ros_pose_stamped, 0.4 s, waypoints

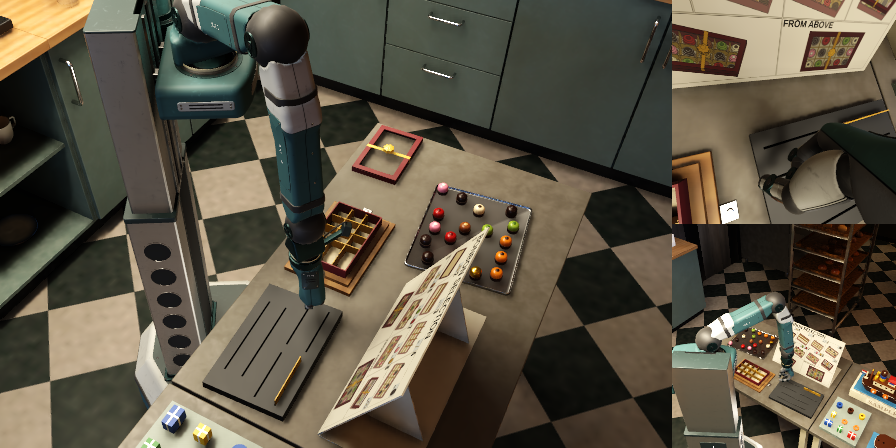R 258 -321 73, -4 61 -80, 5 -79 -61, 0, tips 31 46 122, 20 38 69, 5 48 120. Base. Camera 228 -1265 1231, 6 70 -71, 100 -6 2
pose: {position: {x: 0.2578, y: -0.3212, z: 0.0728}, orientation: {x: -0.947, y: -0.030, z: 0.012, w: 0.320}}
gripper: {position: 0.0000}
thumb: {thumb_x: 0.0309, thumb_y: 0.0465, thumb_z: 0.1217}
index: {index_x: 0.0200, index_y: 0.0384, index_z: 0.0686}
middle: {middle_x: 0.0047, middle_y: 0.0483, middle_z: 0.1201}
base: {forward: 0.0000, left: 0.0000, turn_left: 0.000}

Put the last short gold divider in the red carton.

pose: {position: {x: 0.2192, y: -0.4448, z: 0.0658}, orientation: {x: -0.931, y: 0.182, z: -0.061, w: 0.311}}
thumb: {thumb_x: 0.0317, thumb_y: 0.0473, thumb_z: 0.1209}
index: {index_x: 0.0200, index_y: 0.0375, index_z: 0.0686}
middle: {middle_x: 0.0050, middle_y: 0.0476, middle_z: 0.1201}
base: {forward: 0.0002, left: 0.0000, turn_left: 0.000}
